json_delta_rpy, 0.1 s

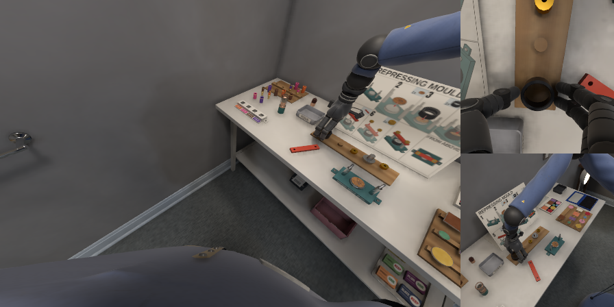R 792 -281 26, 0 0 -100, -80 60 0, 64, tips 0 -44 171, 15 43 172, -15 43 172. Base. Camera 130 15 546, 61 17 -77, 27 -96 -1

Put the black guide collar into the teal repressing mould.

{"arm": {"grip": 0.36, "thumb": {"thumb_x": 0.0, "thumb_y": 2.5, "thumb_z": -4.0}, "index": {"index_x": 0.0, "index_y": -2.5, "index_z": -3.6}, "middle": {"middle_x": 0.0, "middle_y": -2.5, "middle_z": -3.5}}}
